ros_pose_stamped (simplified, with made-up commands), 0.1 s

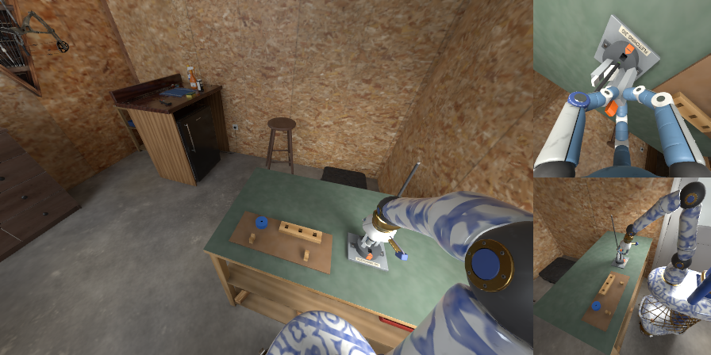R 486 -62 983, 37 -14 -92, -7 98 -18, 10, tips 0 -14 146, 9 5 144, -13 7 146. Base. Camera 20 179 1558, 73 25 -64, 33 -94 0
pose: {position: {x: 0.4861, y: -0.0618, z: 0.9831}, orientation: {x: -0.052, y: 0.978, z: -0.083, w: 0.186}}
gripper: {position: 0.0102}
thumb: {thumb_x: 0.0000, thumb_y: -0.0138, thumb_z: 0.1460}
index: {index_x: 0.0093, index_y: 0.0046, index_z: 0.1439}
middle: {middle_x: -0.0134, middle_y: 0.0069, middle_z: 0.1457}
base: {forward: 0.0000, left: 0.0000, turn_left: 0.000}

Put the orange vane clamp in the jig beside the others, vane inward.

pose: {position: {x: 0.4836, y: -0.0776, z: 0.9849}, orientation: {x: -0.137, y: 0.969, z: -0.066, w: 0.193}}
gripper: {position: 0.0000}
thumb: {thumb_x: -0.0010, thumb_y: -0.0035, thumb_z: 0.1408}
index: {index_x: 0.0044, index_y: 0.0005, index_z: 0.1412}
middle: {middle_x: -0.0040, middle_y: -0.0033, middle_z: 0.1395}
